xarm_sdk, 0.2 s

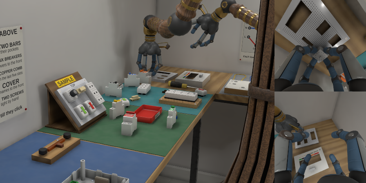R 526 -235 231, 72 1 -69, -48 -71 -51, 109, tips 0 -64 179, 64 0 179, 0 65 179, -64 0 179. L 673 -32 38, 0 0 -100, -96 -28 0, 37, tips 0 28 178, 28 0 178, 0 -28 178, -29 0 178. Camera -685 1543 526, 65 -71 -28, -73 -68 3
right.set_servo_cartesian([525.7, -235.4, 231.1, -143.6, -30.6, -54.5])
right.set_gripper_position(474)
right.move_thumb(0.0, -64.0, 178.8)
right.move_index(64.2, 0.0, 178.8)
right.move_middle(0.0, 64.7, 178.8)
right.move_ring(-64.2, 0.0, 178.8)
left.set_servo_cartesian([673.3, -32.2, 38.5, 179.9, -0.2, -73.9])
left.set_gripper_position(162)
left.move_thumb(0.0, 28.3, 178.4)
left.move_index(28.1, -0.1, 178.1)
left.move_middle(-0.3, -28.5, 178.3)
left.move_ring(-28.6, 0.0, 178.5)

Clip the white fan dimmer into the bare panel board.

right.set_servo_cartesian([525.6, -235.5, 231.1, -143.7, -30.7, -54.5])
right.set_gripper_position(475)
right.move_thumb(0.0, -64.6, 179.0)
right.move_index(64.8, 0.0, 179.4)
right.move_middle(0.0, 64.8, 179.4)
right.move_ring(-64.8, 0.0, 179.4)
left.set_servo_cartesian([673.7, -32.3, 37.8, 180.0, -0.3, -73.9])
left.set_gripper_position(97)
left.move_thumb(0.0, 15.9, 172.5)
left.move_index(9.1, -0.1, 168.1)
left.move_middle(-0.2, -9.3, 168.6)
left.move_ring(-9.2, -0.1, 169.0)
